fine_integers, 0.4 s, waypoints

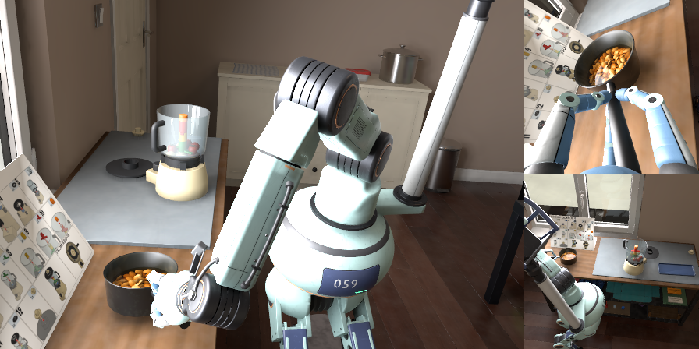R 119 -446 102, -79 -31 -53, 28 59 -76, 12, tips 0 -9 142, 11 9 145, -16 9 146. Base. Camera 887 -473 694, -89 24 -39, 22 97 9
11938,-44553,10156,-8139,-21087,8425,1218,0,-908,14173,1141,879,14485,-1636,925,14599,0,0,0

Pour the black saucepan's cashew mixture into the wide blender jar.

8452,-44927,15633,-8964,-20166,8101,2745,0,985,12872,-2441,-1252,10884,2562,-1175,10549,-51,-60,1
